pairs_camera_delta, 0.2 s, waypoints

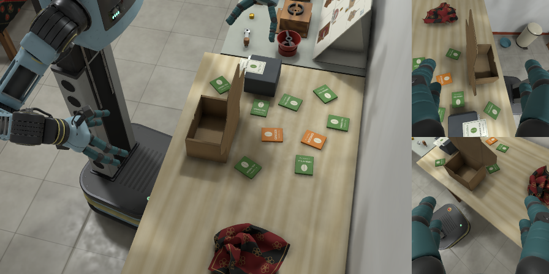R -239 1 1219, 66 9 74, 43 77 -48, 112, tips 19 -66 131, 19 66 131, -19 66 131, -19 -66 131. L 132 -315 1419, -39 91 13, -90 -41 13, 112, tips 19 66 131, 19 -66 131, -19 -66 131, -19 66 131. Base. Camera 1311, -4 -59 -80

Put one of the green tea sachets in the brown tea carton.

R: position x=+0 y=+1 z=+0 rotation rx=+0.0 ry=+0.0 rz=-0.1 | L: position x=+0 y=+0 z=+0 | base forward=+45 left=-21 turn_left=-3.1
